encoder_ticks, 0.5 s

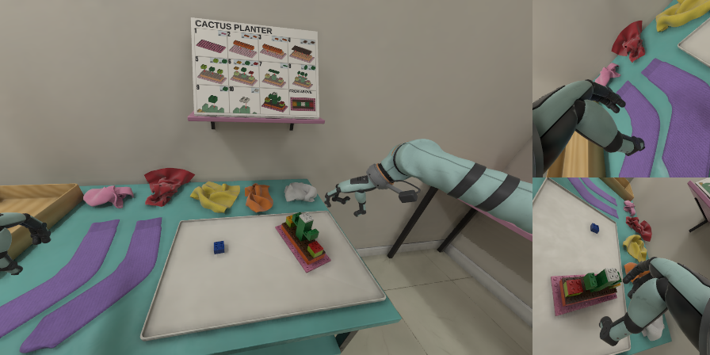R joints 62 95 -38 101 137 -75 -7, 518 -340 186, 0 1 -100, 64 77 1, 40, tips 13 3 98, 13 76 98, 5 36 63. L joints 139 98 -123 119 -119 64 -141, 522 336 187, 0 0 -100, -100 -8 0, 53, tips 13 -6 104, 18 -72 106, 3 -72 105. Torso joints 165. Base. Head -15 18. Camera 209 -24 502, 83 -24 -51, -25 -97 6
2757,3125,1620,3196,3607,1200,1974,40,13,3,98,13,76,98,5,36,63,3627,3165,645,3405,689,2774,449,53,13,-6,104,18,-72,106,3,-72,105,165,0,0,2048,1881,2250

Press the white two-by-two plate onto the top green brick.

done
